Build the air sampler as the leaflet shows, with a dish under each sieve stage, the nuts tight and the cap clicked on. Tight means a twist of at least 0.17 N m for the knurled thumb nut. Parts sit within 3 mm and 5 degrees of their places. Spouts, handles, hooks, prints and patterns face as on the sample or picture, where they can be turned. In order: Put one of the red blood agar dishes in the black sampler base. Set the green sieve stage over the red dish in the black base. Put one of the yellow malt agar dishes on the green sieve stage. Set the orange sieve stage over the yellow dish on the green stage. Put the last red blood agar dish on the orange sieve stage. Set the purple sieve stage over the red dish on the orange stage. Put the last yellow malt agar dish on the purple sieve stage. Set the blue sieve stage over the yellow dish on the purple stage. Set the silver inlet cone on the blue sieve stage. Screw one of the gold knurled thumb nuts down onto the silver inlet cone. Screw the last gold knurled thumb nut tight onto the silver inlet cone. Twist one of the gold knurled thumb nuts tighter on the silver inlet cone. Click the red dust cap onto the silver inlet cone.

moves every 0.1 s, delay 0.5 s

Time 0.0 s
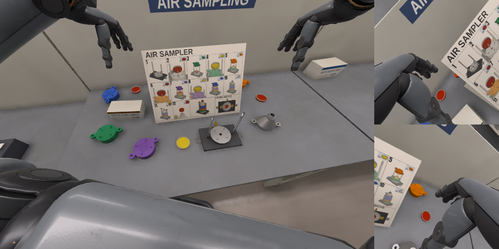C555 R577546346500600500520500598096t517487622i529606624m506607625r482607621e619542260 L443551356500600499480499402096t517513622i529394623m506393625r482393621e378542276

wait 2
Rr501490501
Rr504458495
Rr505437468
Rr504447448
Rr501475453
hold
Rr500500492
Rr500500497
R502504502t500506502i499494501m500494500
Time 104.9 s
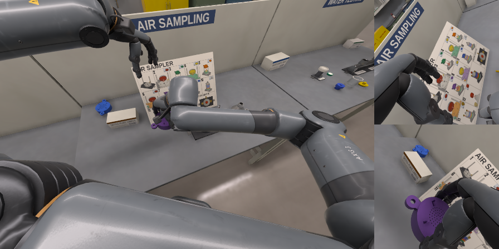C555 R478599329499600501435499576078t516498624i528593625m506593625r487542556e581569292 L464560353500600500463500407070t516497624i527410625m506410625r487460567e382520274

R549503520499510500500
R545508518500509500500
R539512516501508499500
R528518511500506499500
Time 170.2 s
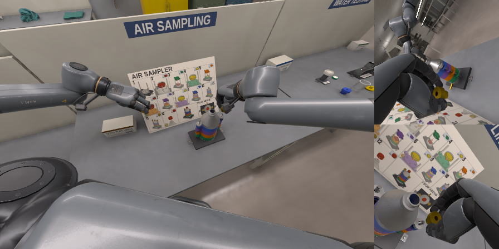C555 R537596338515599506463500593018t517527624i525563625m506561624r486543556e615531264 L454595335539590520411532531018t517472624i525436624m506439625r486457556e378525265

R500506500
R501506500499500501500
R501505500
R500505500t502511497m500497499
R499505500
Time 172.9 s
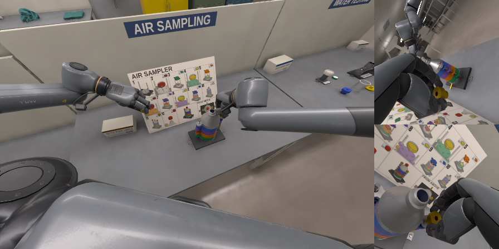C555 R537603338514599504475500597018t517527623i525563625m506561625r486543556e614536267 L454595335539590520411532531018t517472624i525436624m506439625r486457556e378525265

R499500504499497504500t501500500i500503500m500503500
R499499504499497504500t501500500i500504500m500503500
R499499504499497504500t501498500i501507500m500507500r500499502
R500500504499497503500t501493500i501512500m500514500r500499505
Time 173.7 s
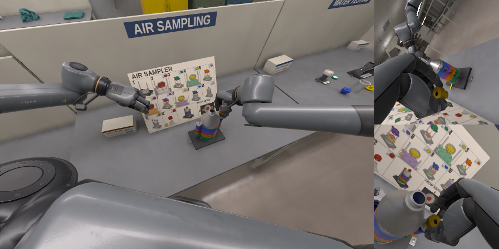C555 R536603340505600502469500595029t516519624i525566625m506564625r486543556e615536266 L454595335539590521411532531018t517472624i525436624m506439625r486457556e378525265

R479496525t499504500e481499526
R491512528e486507520
R510513519
R527506505r500500501 Lt499490497
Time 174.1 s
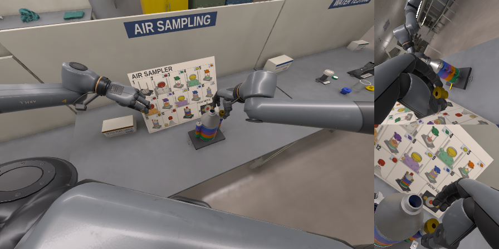C555 R535602342501600500465501594063t517504623i527584625m506584625r487541562e616535265 L454595335539590520411532531018t517472624i525436624m506439625r486457556e378525265

R530501488t500501500
R520500475
R499501472
R480498478t502496500
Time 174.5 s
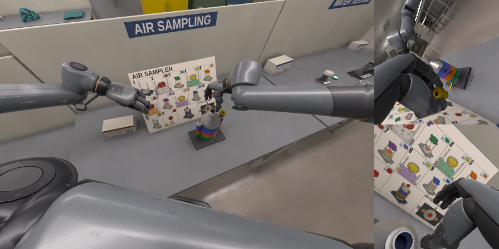C555 R528602352500600499464501593066t517505623i527587625m506588625r487541566e609535275 L454595335539590520411532531018t517472624i525436624m506439625r486457556e379525265

R473489493
R475483510t504501501e485492519 Lt502489497i500504499
R484496523e484497521
R494513527t500501500
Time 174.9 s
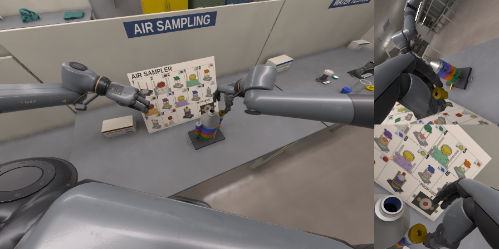C555 R538603347500600500464500593063t515508623i527587625m506588625r487541567e614535267 L454595335539590520410532531018t515472623i525436624m506439625r486457556e378525265

R512513519t499501500
R527505506
R528500488
R519500475
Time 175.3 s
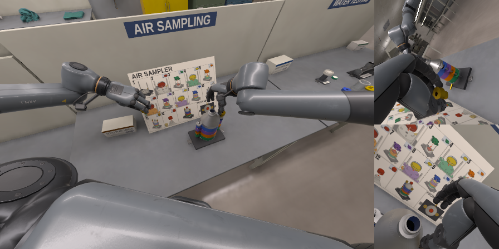C555 R529599347500600500464500593066t517505624i527587625m506588625r487541567e612534271 L454595335539590521411532531018t516472623i525436624m506439625r486457556e379525265

R499501472
R480498477t502495500
R473489493e490495513
R476483510t504501500e486491518
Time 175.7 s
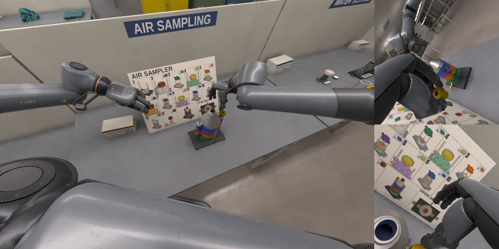C555 R535603353500600500464500593064t517507624i527587625m506588625r487541567e611536272 L454595335539590520411532531018t516472623i525436624m506439625r486457556e378525264

R484496523e484499521
R494513527t500502500
R512513519
R526505506t499501500
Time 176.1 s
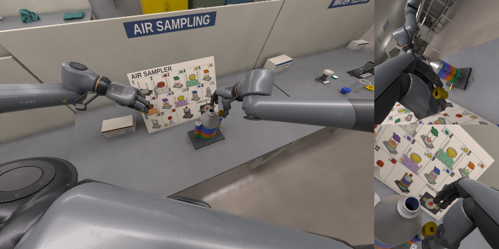C555 R533602343500600500464500593067t515504624i527587625m506588625r487541567e614536267 L454595335539590521410532531018t516472623i525436624m506439625r486457556e378525265

R528500488
R520500475
R499501472
R480499477t501495500
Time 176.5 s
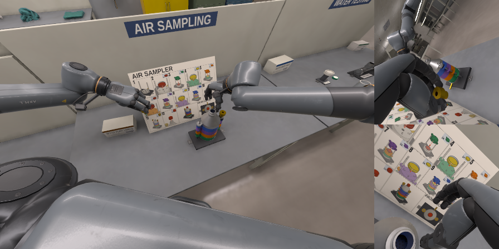C555 R528603352500600499464501593066t518505624i527587625m506588625r487541567e609536275 L454595335539590520411532531018t516472623i525436624m506439625r486457556e379525265

R473490493t503497500e490495513
R476483510t504501500
R483495523
R494512527t501502500
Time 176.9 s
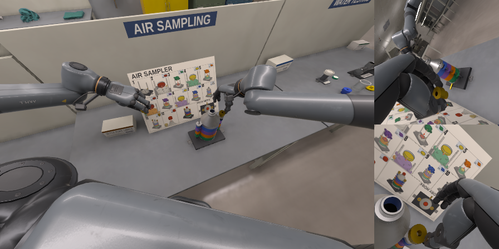C555 R538603347500600500464500593062t515509624i527587625m506588625r487541567e614536267 L454595335539590520411532531018t516472623i525436624m506439625r486457556e378525265

R512514519t499501500
R527506506t499501500
R528500488
R519499475
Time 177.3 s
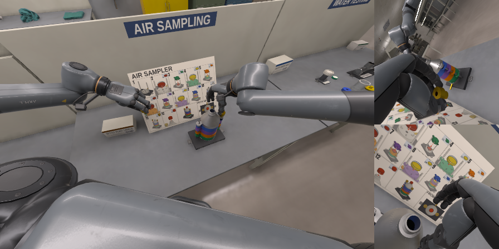C555 R529599347500600500464500593067t517504623i527587625m506588625r487541567e612534271 L454595335539590521411532531018t516472623i525436624m506439625r486457556e379525265

R499500472e510496485
R480498477t502495500
R473490493
R475484510t504501501
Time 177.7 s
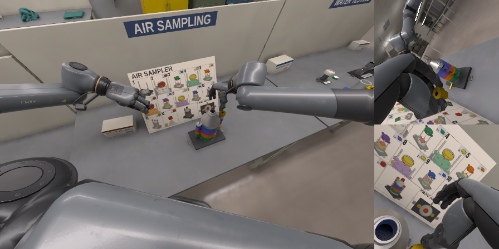C555 R535603353500600500464500593064t517507623i527587625m506588625r487541567e611536272 L454595335539590520411532531018t516472623i525436624m506439625r486457556e378525264

R483496523
R494512527t500502501
R512513519t499501500
R527505505t499501500e509498488
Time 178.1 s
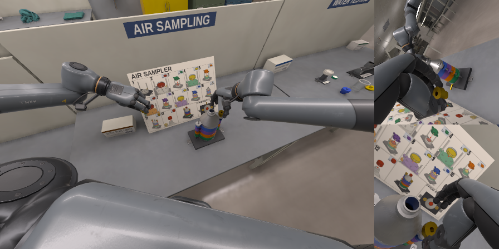C555 R533603344500600500464500593067t516504623i527587625m506588625r487541567e614536267 L454595335539590521410532531018t516472623i525436624m506439625r486457556e378525265

R528501488e517494477
R520500475
R500501472
R480499477t501495499 Lt502490498m500506497
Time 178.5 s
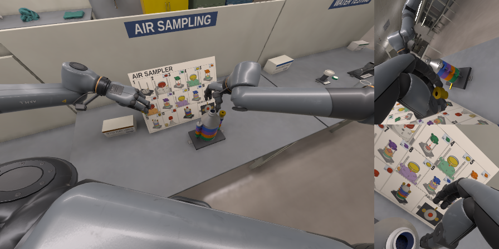C555 R528603352500600499464501593066t518505624i527588625m506588625r487541567e609536275 L454595335539590520411532531018t516472623i525436624m506439625r486457556e379525265

R472490493t503497500
R475484510t504501500
R484495523
R494512527t501502500
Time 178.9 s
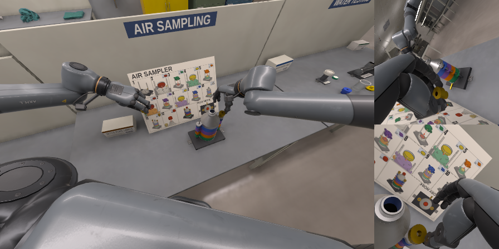C555 R538604347500600500464500593062t515509624i527587625m506588625r487541567e614535267 L454595335539590520411532531018t516472623i525436624m506439625r486457556e378525265

R512513519t499502500e498504504
R527506505e509497488
R528500488
R519500475
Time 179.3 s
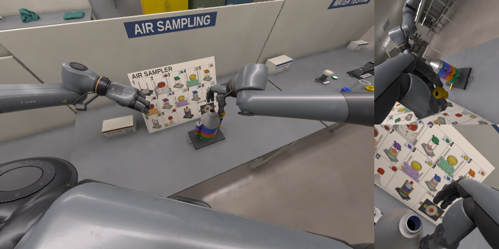C555 R529599347500600500464500593067t517504624i527588625m506588625r487541567e612535271 L454595335539590521411532531018t517472623i525436624m506439624r486457556e379525265

R499500472t501495500
R483500476t502495500
R487499484t503497500
R501499492t503500500
